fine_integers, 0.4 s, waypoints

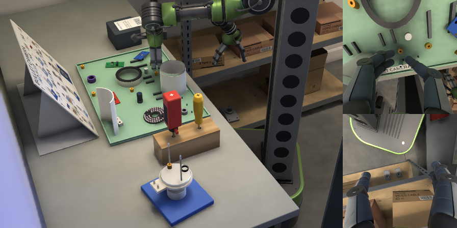R 115 -246 655, 6 15 -99, 91 40 12, 126, tips 0 -75 146, 12 74 147, -12 74 147. L 375 191 916, -1 5 -100, 12 -99 -5, 21, tips 0 20 146, 12 -19 147, -12 -19 147. Base. Camera 106 1667 1902, 12 -77 -63, -99 -12 -4
11549,-24603,65534,-16807,-26006,-2515,12610,0,-7488,14558,1151,7366,14673,-1151,7366,14673,37484,19088,91562,-30846,-1789,184,2140,0,1963,14591,1152,-1883,14672,-1151,-1891,14674,0,0,0

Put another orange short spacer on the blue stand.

11520,-24592,65553,-16806,-26005,-2507,12610,0,-7484,14560,1151,7361,14675,-1152,7361,14675,37384,19095,88521,-30845,-1789,181,2146,0,1969,14588,1151,-1943,14669,-1152,-1860,14669,11,-8,-1
